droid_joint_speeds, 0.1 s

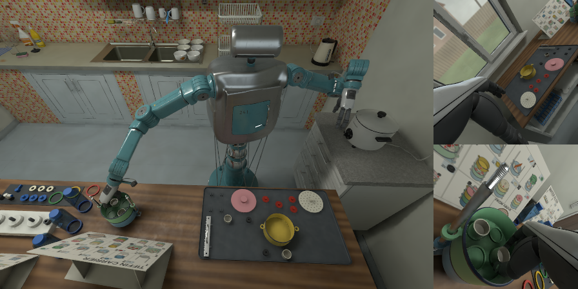R joints -16 65 15 67 41 -48 37, 298 -758 87, -13 -8 -99, 59 -81 -2, 18, tips 15 24 124, 15 69 125, 7 45 63. L joints 14 67 32 136 94 -100 13, 319 340 401, 0 0 -100, -88 48 0, 96, tips 15 12 123, 21 -106 124, 4 -106 125. Torso joints 390. Base. Camera 849 -374 991, -65 17 -74, 26 97 0

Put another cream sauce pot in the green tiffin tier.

[0.00, 0.00, 0.00, 0.00, 0.00, 0.00, 0.00, 0.80, 0.000, -0.023, 0.001, -0.001, 0.021, 0.001, 0.000, 0.000, 0.000, 0.00, 0.00, 0.00, 0.00, 0.00, 0.00, 0.00, 0.00, 0.000, 0.000, 0.000, 0.000, 0.000, 0.000, 0.000, 0.000, 0.000, 0.000, 0.000, 0.000, 0.00]
